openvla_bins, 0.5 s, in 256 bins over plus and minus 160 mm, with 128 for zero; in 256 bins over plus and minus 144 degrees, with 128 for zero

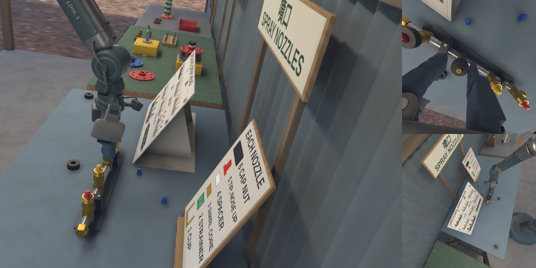R -247 48 950, -15 86 48, 28 50 -82, 44. Base. Camera 1460, 16 -86 -48

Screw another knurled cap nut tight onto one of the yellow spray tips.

137 124 140 136 82 102 126 128 128 128
